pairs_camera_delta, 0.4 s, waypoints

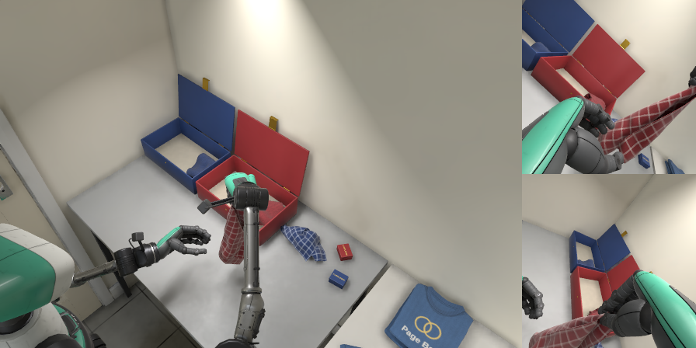R -71 75 1092, -4 53 84, -26 -82 51, 0, tips 14 41 125, 22 49 125, 4 48 126, -13 47 122, -27 49 109. L -167 204 1187, 97 23 7, -11 68 -73, 36, tips 15 -21 124, 21 -72 126, 4 -72 126, -12 -73 122, -28 -75 109. Base. Camera 1205, -1 -69 -73

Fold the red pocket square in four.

R: position x=+0 y=+0 z=+0 rotation rx=+0.0 ry=+0.2 rz=+0.3 thumb thumb_x=+4 thumb_y=+23 thumb_z=-9 index index_x=-3 index_y=-12 index_z=-4 middle middle_x=+1 middle_y=-7 middle_z=-4 ring ring_x=+0 ring_y=+1 ring_z=+0 little little_x=+0 little_y=+0 little_z=+0 | L: position x=+18 y=+7 z=-4 rotation rx=-1.5 ry=-4.8 rz=-5.5 grip=+1 thumb thumb_x=+0 thumb_y=-1 thumb_z=+0 index index_x=+0 index_y=+0 index_z=+0 middle middle_x=+0 middle_y=+0 middle_z=+0 ring ring_x=+0 ring_y=+0 ring_z=+0 little little_x=+0 little_y=+0 little_z=+0
